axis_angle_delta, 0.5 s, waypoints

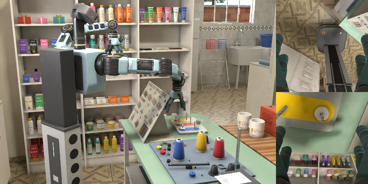R 592 -288 97, 10 15 -98, -84 54 0, 106, tips 19 -63 132, 19 60 133, -19 63 132, -19 -61 133. L 472 147 417, 0 0 -100, 0 -100 0, 112, tips 19 66 131, 19 -66 131, -19 -66 131, -19 66 131. Base. Camera -1008 -1306 672, 75 62 -24, 64 -77 -1

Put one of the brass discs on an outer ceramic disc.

right position: -0.8 -1.5 0.5; rotation: -0.53 0.45 -0.71 1.0; gripper: 9.2; thumb: 0.0 1.0 -0.1; index: 0.0 -0.6 -0.1; middle: 0.0 -0.9 -0.1; ring: 0.0 0.7 -0.1
left position: 0.0 0.0 0.0
base: 0.0 0.0 0.0
